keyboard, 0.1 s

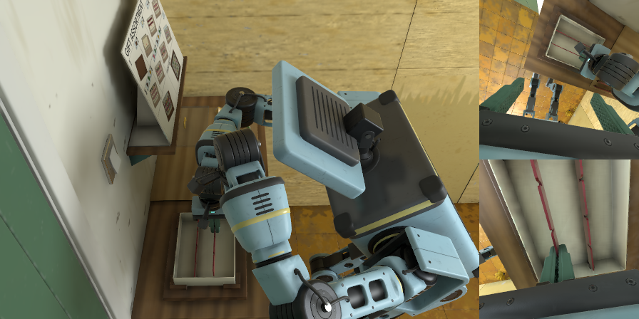R -86 1060 747, 1 100 0, -100 1 -1, 2. L -24 779 610, -5 99 16, -18 -16 97, 110. Camera 1150, -1 72 69, 100 1 0

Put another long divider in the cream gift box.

R> f2 x2
